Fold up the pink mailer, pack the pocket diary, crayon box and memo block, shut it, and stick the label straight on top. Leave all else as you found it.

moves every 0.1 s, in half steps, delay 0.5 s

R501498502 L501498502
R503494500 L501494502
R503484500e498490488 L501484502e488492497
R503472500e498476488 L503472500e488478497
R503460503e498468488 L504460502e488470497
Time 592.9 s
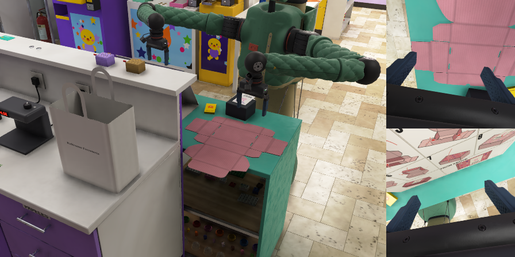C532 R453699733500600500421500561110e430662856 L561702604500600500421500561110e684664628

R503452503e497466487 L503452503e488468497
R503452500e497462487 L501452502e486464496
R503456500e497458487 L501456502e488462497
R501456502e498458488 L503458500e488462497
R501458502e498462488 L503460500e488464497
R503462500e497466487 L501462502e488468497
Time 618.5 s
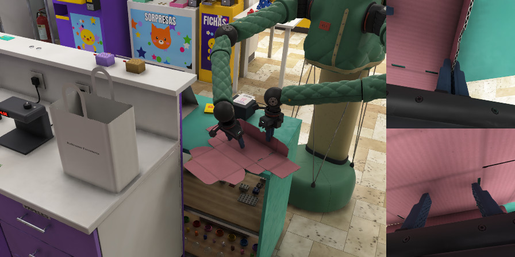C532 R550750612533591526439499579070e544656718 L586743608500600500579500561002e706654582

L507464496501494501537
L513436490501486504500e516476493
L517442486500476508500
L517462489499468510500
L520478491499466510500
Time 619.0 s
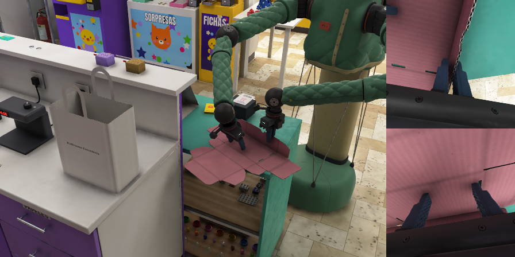C532 R551751612533591526439500579070e544657717 L586743609500600500579501561030e706654582

L521484493500466511460
L523490494500466511460
L523494494500466511460
L523496494500466511463e528506497
L524498496500468511500
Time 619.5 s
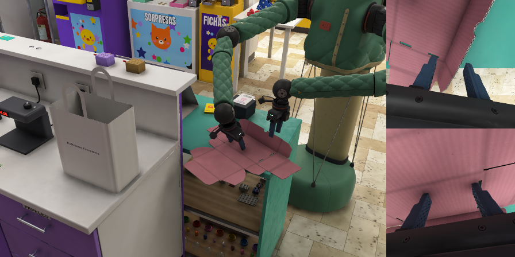C532 R551751612534590526439500579070e545657717 L591731605492600498563506577046e715649579

L527500496497466511500
L528502497499466510500
L525504497500466511500
L525506497500466511500
L527508496500466511500
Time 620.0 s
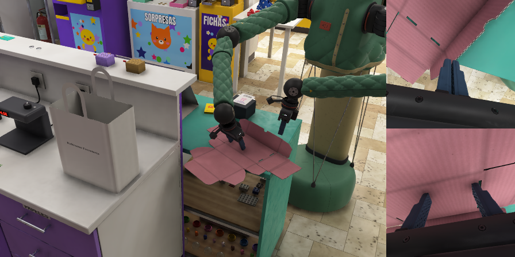C532 R551751612534590526439500579070e545657717 L598730603482598494532512594000e727650578

L525510494500466511500e527514501
L521522493499468510500
L514536491499468510500
L500562489499478507500
L484574485499490504500
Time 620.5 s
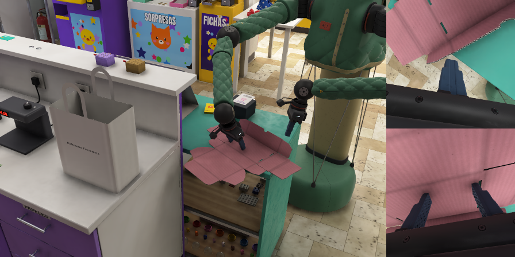C532 R551751612534590526439500579070e545657717 L604732602475596487502514599000e737654578

L484552490
L494518497
hold
hold
hold
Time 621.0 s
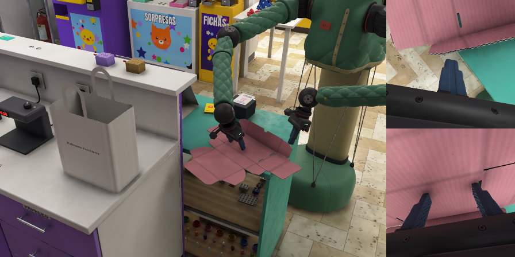C532 R551751612534590526439500579070e545657717 L606745598472594481479514597000e740662579

hold
L497496503
L496496504
L497496503e486498500
hold
hold
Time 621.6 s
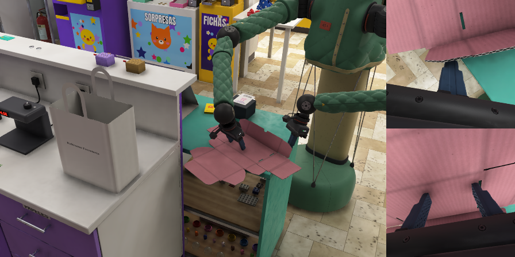C532 R551751612534590526439500579070e545657717 L605748598472594480479514597000e739663579

hold
L493498479
L484498459501500501500
L469498458510502507500
L459498470520506511500
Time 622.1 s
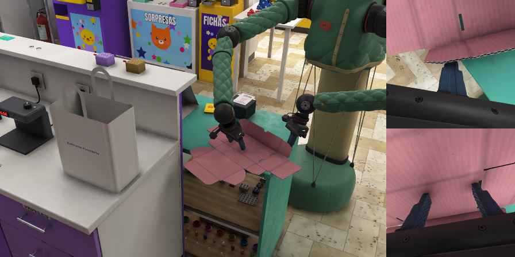C532 R551751612534590526439500579070e545657717 L605747598472594480479514597000e738662579

L453498482525508508500
L452496495528510500500e455506503
L448496510527508490500e428504505
L448496524523506480500e407504509
L458496540513502470500
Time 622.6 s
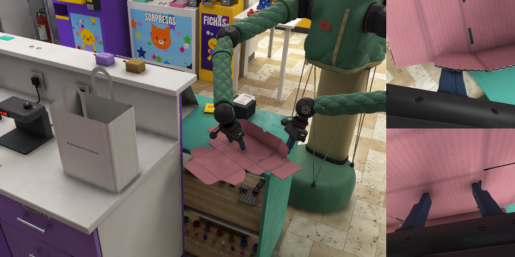C532 R551751612534590526439500579070e545657717 L598748589467594491481503598000e738663579

L466496548506498466500
L478496551498486470500
L492498548493474479500
L506498548491466486500
L514498540494464492500e482498504
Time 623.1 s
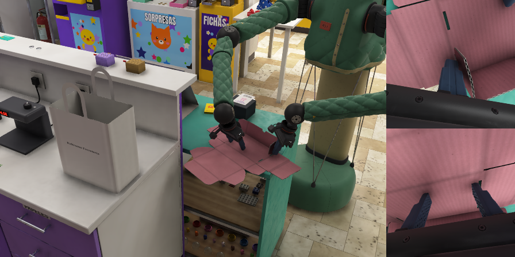C532 R551751612534590526439500579070e545657717 L587748593480597511485486598000e720663581

L509498508501470499500
L497498472507480504500
L493500453510484507500
R500514506499500501460 L489498455509484508500
R497478508499498501460 L479498465500484500500
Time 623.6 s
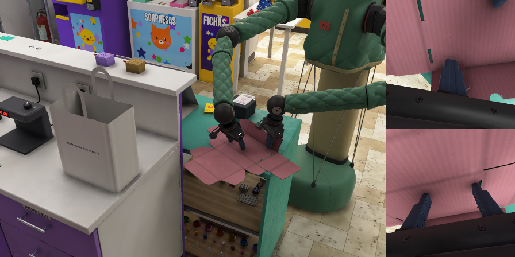C532 R551751612534590526439500579070e545657717 L585747605496600505458494591000e708661583

R493436516499498501460e489470511 L469500475490486490500
R492406537494498506500e466446537 L462496485486486486500
R499412558490500513500e455440560 L462494487486488486540
R516438569483500520500e454446572 L446496483490492490540e407502532
R533466572479500524460e459454575 L433504482496498496540e407510537
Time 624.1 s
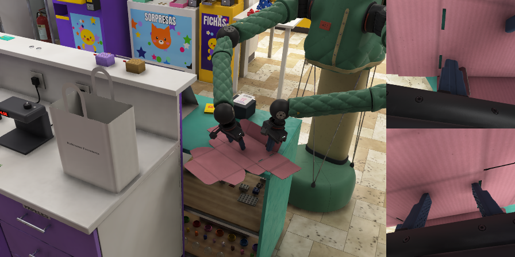C532 R550750612533591526439500579070e544656718 L582748594491599509446487583000e710663582

R540488571479500527466 L452510486500500500540
R544496569476500530500 L477516492499500501528
R544496566476500530500 L497512494499500501500
R544494566477500528500 L501510501
R545496571477500528500e487476541 L501508501
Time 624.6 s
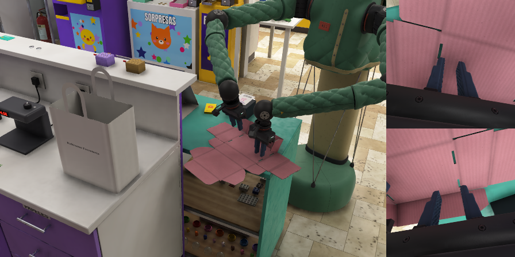C532 R554732628517598513438501579011e530638738 L567749589500600500438500579051e692660588

R544498569476500530500e490480535 L501510501
R540514565477500528500e493498524 L501512501
R531536554479500524500e494522514 L501516501
R513566527486500517500e499544493 L501522501
R489586500e504562476 L501526501
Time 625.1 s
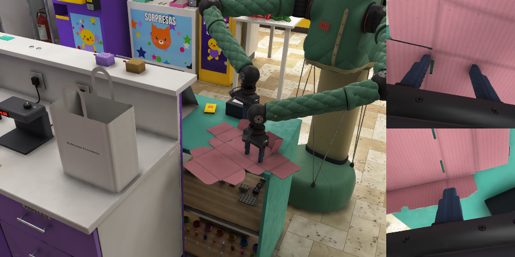C532 R564732644492599493438501579000e524627756 L566752588500600500438500579068e689662589

R452562472e503544483
R422522459499498499500e501518496
R431498459490494493500e493506521
R453496465482492485500e490518535
R470498462484492476500
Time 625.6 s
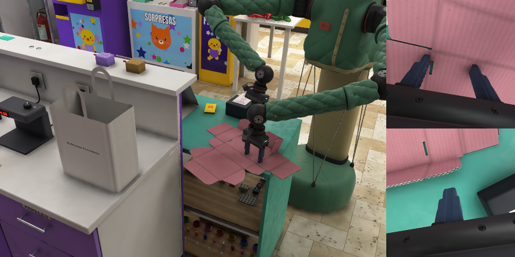C532 R569744654474594478438501579000e522632759 L566752588500600500438500579068e688663590

R480498452493492470500
R496494442503496469500
R514496443514500472500
R525496449524500479500e525512418 Le487518510
R534496457531500486500e532506405 Le487518510
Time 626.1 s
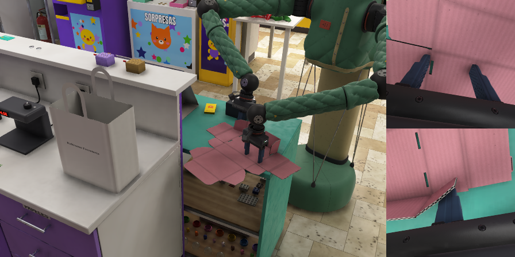C532 R554748644485594469435515575000e521636765 L565752588500600500438500578068e688663590

R544494470528502497500e534498409
R549496481521502504500e531496424
R554496494513500507500
R541498507506500506500
R486496509494500497500
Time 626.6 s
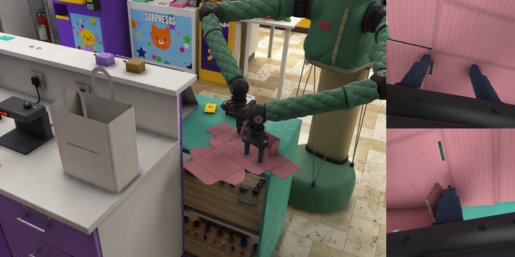C532 R557747631507598484438517577000e525638750 L565752588500600500438500578068e688663590

R429498503486500492500
R415498489497500500500e497518506
R429496472513500510540e521502450
R436492462517500511540e528504438 Le486524511
R426492469514500508540e523514452
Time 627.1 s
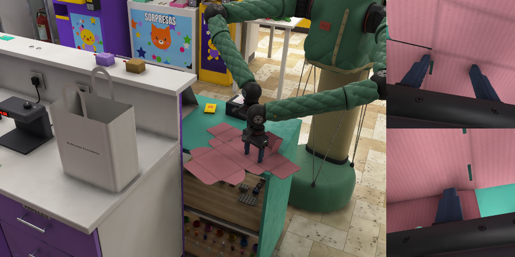C532 R565747629505600493439509578000e529636742 L565752588500600500438500578068e687663590

R418492481504500504533e513518476 Le489524511
R419500493497500500500e501528499
R419506507491500494500e492534517 Le486518511
R427514517489500492500e487544530
R453510513491500494500e494528517
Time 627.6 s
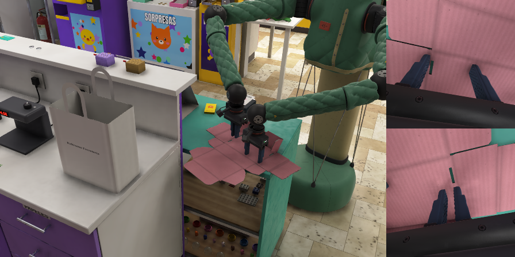C532 R544746622501600500438501579034e531637737 L565752588500600500438500578068e688663590

Re503518497
R501496499
hold
hold
hold
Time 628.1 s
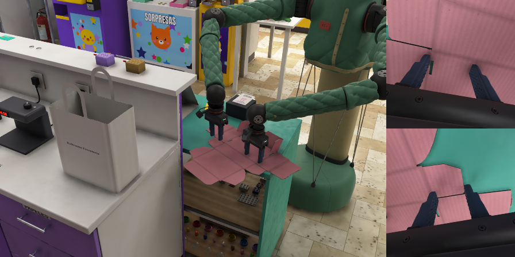C532 R525749623506600494438509578046e528643743 L565752588500600500438500578068e688663590

R503510497
R503520492
R507516487
R511502486
R511498489
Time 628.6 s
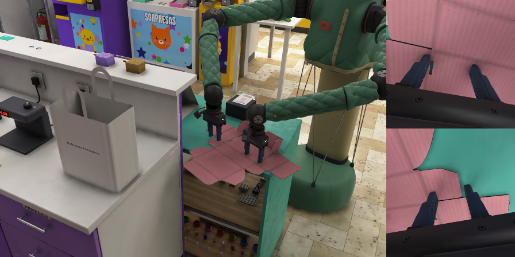C532 R525749623505600493438508578046e528642743 L565752588500600500438500578068e688663590

R510494490
R510488493
R511484491
R511480491
R513478490
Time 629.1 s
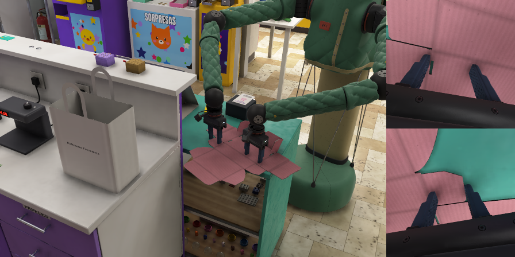C532 R526752622505600494439507579047e529645741 L565752588500600500438500578068e688663590

R516478487496500499500
R514482489
R503500503e503510494
R490522518
R490530516
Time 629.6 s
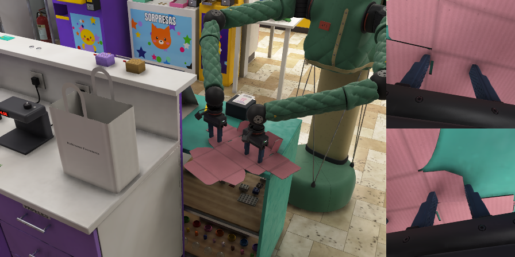C532 R526748621504600495438507579047e529643741 L565752588500600500438500578068e688663590

R496526507
R508512491
R514502486499500499500
R513490487496500496500
R510480490490500493500
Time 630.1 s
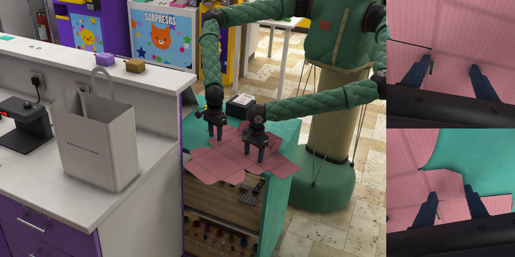C532 R525750623505600493438508578046e528643743 L565752588500600500438500578068e688663590

R511474489483500486500
R514470486477500483500e490522527
R520470480476500482500e493526521
R524470473476498482500e496532516
R531472466482498487500e503526497
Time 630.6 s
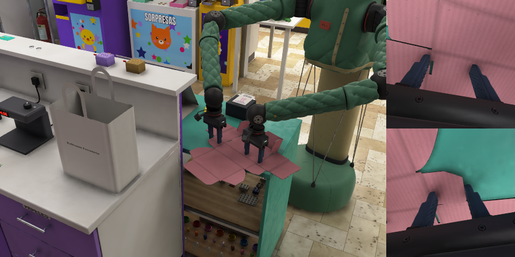C532 R526749621508599489439513578047e528645743 L565752588500600500438500578068e688663590

R531480466490500493500e510518476
R534482460500500500500
R534490460506500503500
R534496460497500497500
R530504465483500489500
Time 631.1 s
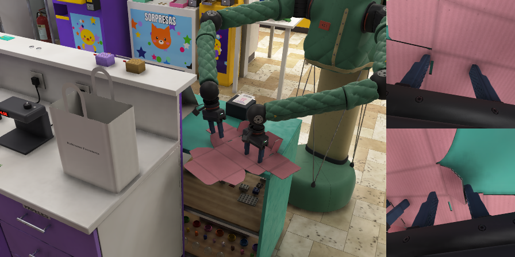C532 R530742616521594473442534574046e525648750 L565752588500600500438500578068e688663590

R521514476477500483500 L503526503
R517520480477500483500
R513524484486500489500
R510522490e513532482
R507512496e510514482
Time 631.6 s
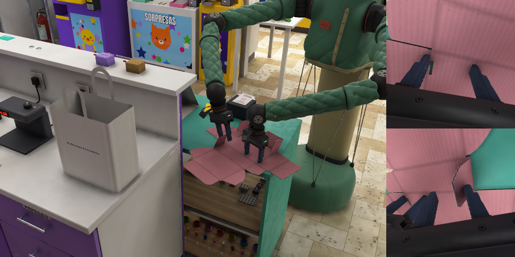C532 R538741606524592470443538573046e528650744 L565752588500600500438500578068e687662590

R504500499501500501500
R499484507513500510500
R487470518524500518500
R473468535528500523500
R466480551530500524500e506448480 L504522501
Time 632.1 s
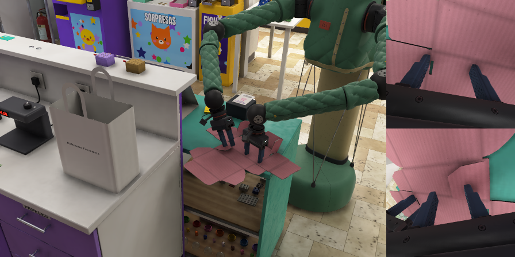C532 R540746603531587461446550568046e529658745 L565752588500600500438500578068e688663590

R493496547530500524500e513454467 L500502503
R530514532530500524500e525470443 L499478496500502500478
R551530517527500521500e535492428 L504464459
R552532507523500520522e541502422 L514462418500500503500
R534528503514500511500 L527490402507500507500
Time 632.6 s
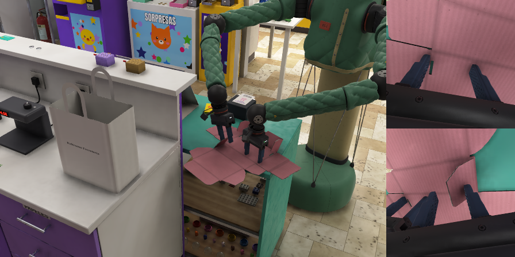C532 R536742610517596479440527576046e529646741 L565752588500600500438500578068e688663590

R514516500 L527508411514500511500
R500510503 L518512442e500528508
R500510503 L504504484503500503500e483514511
R500510506 Le475508511
R501510504
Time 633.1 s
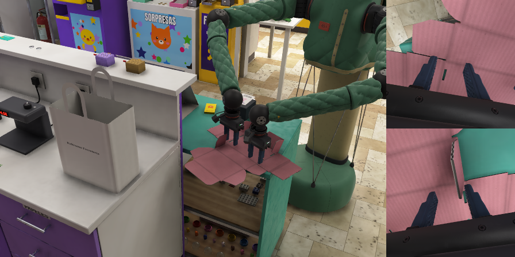C532 R545749613500600499438500579068e535639729 L567747574498600502438497579046e691661588

R501512504
R501516501
R501522501
R503526503
hold
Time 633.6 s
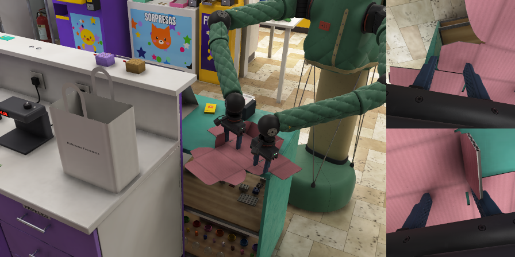C532 R545752614500600500438500579067e535640728 L569748566495600507438491578046e694663587

hold
hold
hold
L501498501
hold
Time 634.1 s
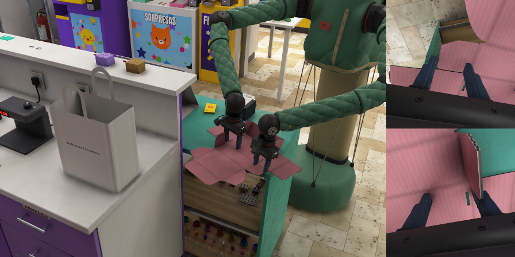C532 R545752614500600500438500579067e536641728 L570749566495600507438491578046e693663588

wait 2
L500510503500502500500
L499520504
L493516510
L489502514
L492498514
L493494513
L493488513
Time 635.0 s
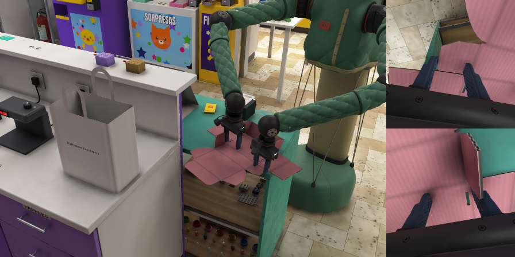C532 R545752613500600500438500579067e536641728 L569751566495600507439491579046e693664588

L493482513
L492480514
L490478516
L489478517
L490482516
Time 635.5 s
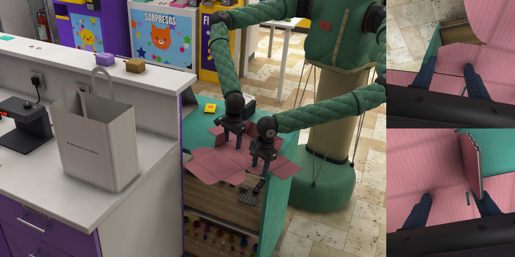C532 R545752613500600500438500579067e536641728 L569751567496600506439492579048e692664588

L501500501
L513520487e494516506
L513530487
L504524496
L494512511
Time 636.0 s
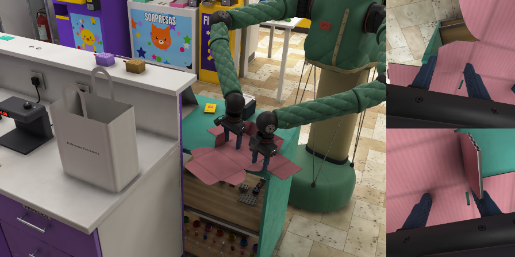C532 R545752613500600500438500579067e536641728 L568746567496600506439493579048e692662588

L489500517
L490490516504500504500
L490480513510500510500
L490474516517500514500
L487472518521500515500
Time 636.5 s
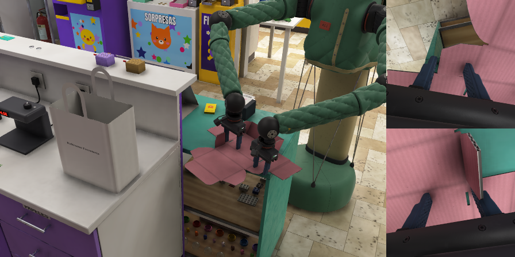C532 R545752613500600500438500579067e536641728 L569752566495600507439491579046e692664588

L485470524524502518500
L479472530523502520500
L475476534517500514500e489518509
L473476538e475504509
L469480543500500500500e460494512
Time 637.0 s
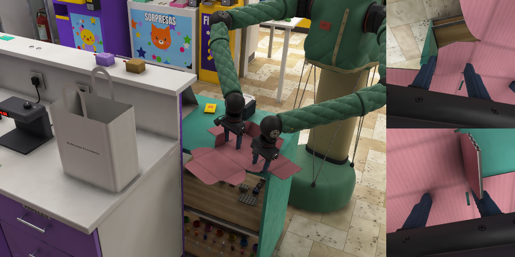C532 R545752613500600500438500579067e536641728 L568747567487598517440479577048e696666587

L469488543496500496500e455500517
L470496538503500503500e466514517
L473506535516500513500
L482514527523500517500
L486522523523500517500
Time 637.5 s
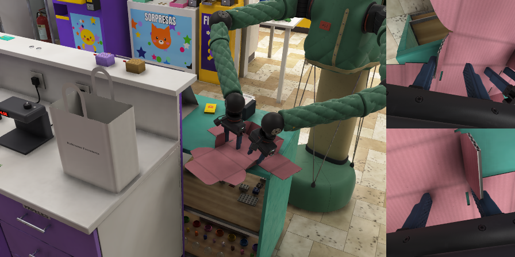C532 R545752613500600500438500579067e536642728 L562741576479594527443466575046e695666588

L489524517
L493522513504500504500
L494512509
L500502503499500499500
L506484494487500490500
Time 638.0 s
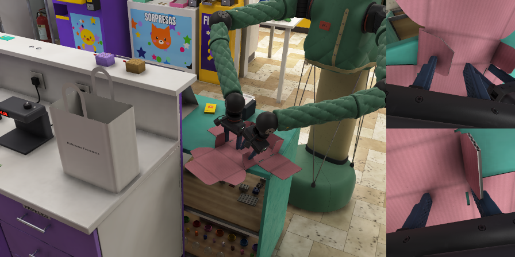C532 R545752613500600500438500579067e536641728 L555743584471588538446452570046e694674590

L513470484476500482500
L527466465470500479500e476442493
R503522503 L537478452472500480500
R506502500 L520488452470498490500
R514482497500502500500 L494498466472496503500
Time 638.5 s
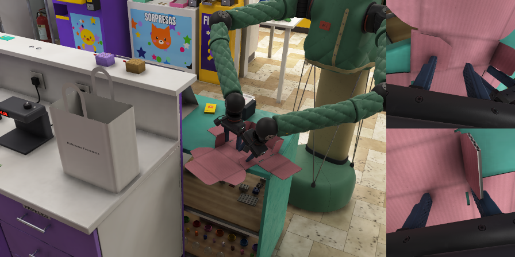C532 R545752613500600500438500579067e536641728 L555745585474590534445457572046e693674591

R537478494e513494479 L483498475472496509500
R557482494 L484494476470498510500
R566488493 L484494476470498510500
R562494494 L482498473472496511500
R542504497 L479504473472496511500e472500511
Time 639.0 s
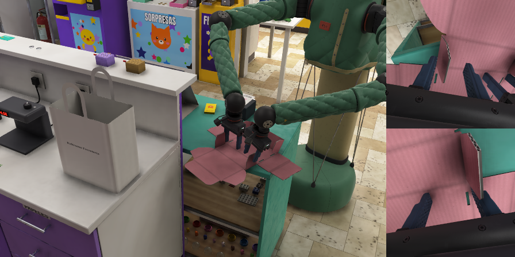C532 R546750612500600500439500579068e536641728 L558742573481598508440482578046e692663588

R517512503 L480504477473498510460
R504512504 L486500486482498507460
R500512506 L497498497494500503460
R500510503
R500510503
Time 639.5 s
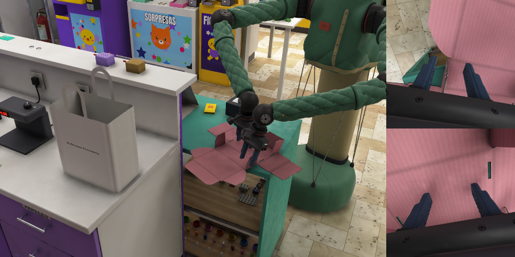C532 R560749611500600500439500579068e538638724 L554742566473595485439495579046e692659587

R500516503
R500522503
hold
hold
hold
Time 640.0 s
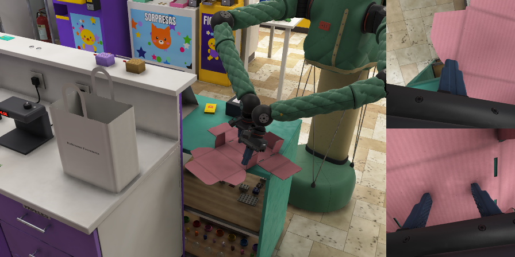C532 R560752611500600500439500579068e538640723 L552742565470593478439499580000e692658587

L509498506
L518494513
L527480518
L530464527499500499500
L544460538
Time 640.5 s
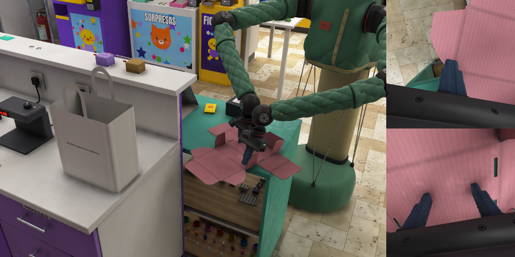C532 R560752611500600500439500579068e539641723 L552743565470593478439499580000e691659588

L555466546e541482484
L562482548501500499500e542490486
L560498548e538502490
L554516545e531512494
R501516504500500500460 L548526539e523518497
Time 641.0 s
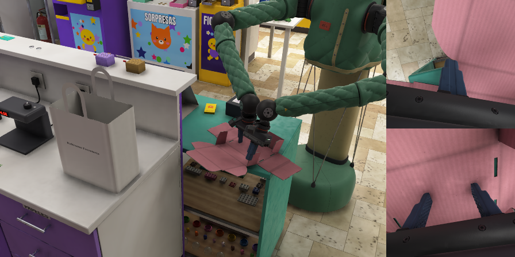C532 R560752611500600500439500579068e539640723 L560735571470592476439500579000e699655584

R500482508500500500460e501494499 L528522525
R501444516500500500460e493472510
R500418534e482456530 Le487514504
R499416558500500500460e475454545
R499424569500500500473e473458552
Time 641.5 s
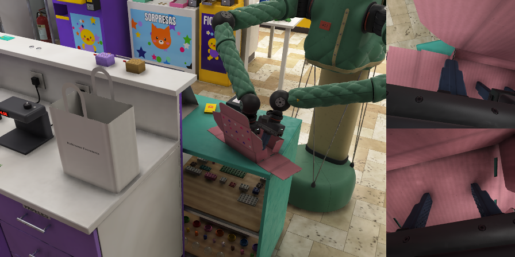C532 R560752611500600500439500579068e539641723 L573735581470592477439500579000e712653581

R500436574
R500466582
R496496583
R485518547
R475522503e501526490
